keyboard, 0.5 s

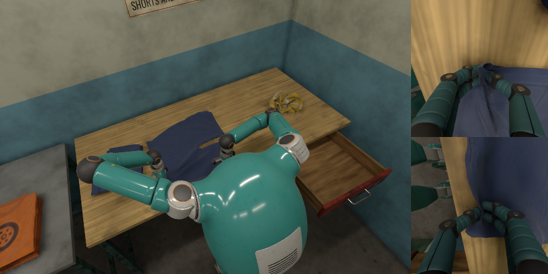R 31 1053 717, -1 100 1, -43 -1 90, 0, tips 0 -5 146, 12 12 147, -12 12 146. L -304 1052 648, 0 100 1, -44 -1 90, 2, tips 0 18 145, 12 -2 146, -12 -2 146. Base. Camera 1871, -6 73 68, 100 8 0

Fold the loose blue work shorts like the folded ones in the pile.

R> a6 r34 w13 i1 j1 L> a4 r20 w8 x2
